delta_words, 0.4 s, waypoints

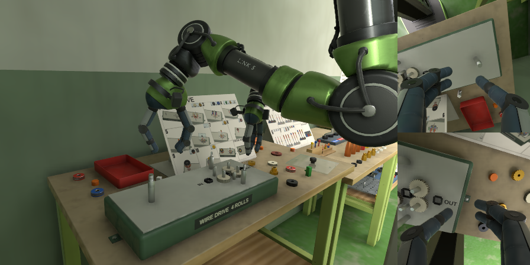R 180 242 780, -1 100 -1, 51 1 86, 37, tips 0 -27 146, 12 26 147, -12 26 147. L -68 168 545, 0 100 0, -96 0 -29, 39, tips 0 29 145, 12 -28 147, -12 -28 147. Base. Camera 360, 1 24 97, 100 -3 0

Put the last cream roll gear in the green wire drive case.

R right 114 down 6 away 143 cw 12 close 1t500500500i500500500m500500500 L right 0 open 1t500500501i500500500m500500500
